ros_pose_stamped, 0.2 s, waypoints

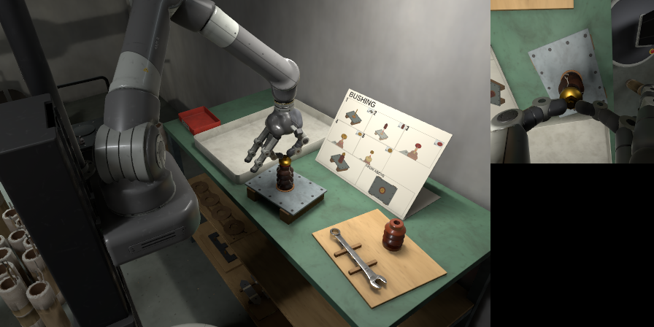R 535 203 177, 0 0 -100, -99 12 0, 12, tips 0 -20 158, 30 115 165, 0 15 160, -30 114 166. Base. Camera 12 -686 885, 32 75 -58, 90 -44 -6
pose: {position: {x: 0.5352, y: 0.2028, z: 0.1775}, orientation: {x: 0.664, y: -0.748, z: 0.001, w: 0.001}}
gripper: {position: 0.0116}
thumb: {thumb_x: 0.0000, thumb_y: -0.0202, thumb_z: 0.1579}
index: {index_x: 0.0303, index_y: 0.1155, index_z: 0.1649}
middle: {middle_x: 0.0000, middle_y: 0.0147, middle_z: 0.1598}
ring: {ring_x: -0.0303, ring_y: 0.1139, ring_z: 0.1657}
base: {forward: 0.0000, left: 0.0000, turn_left: 0.000}

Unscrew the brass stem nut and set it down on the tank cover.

pose: {position: {x: 0.5361, y: 0.2038, z: 0.1772}, orientation: {x: 0.808, y: -0.590, z: 0.001, w: 0.001}}
gripper: {position: 0.0000}
thumb: {thumb_x: 0.0000, thumb_y: -0.0154, thumb_z: 0.1557}
index: {index_x: 0.0303, index_y: 0.1095, index_z: 0.1689}
middle: {middle_x: 0.0000, middle_y: 0.0067, middle_z: 0.1558}
ring: {ring_x: -0.0303, ring_y: 0.1059, ring_z: 0.1707}
base: {forward: 0.0002, left: 0.0000, turn_left: 0.000}
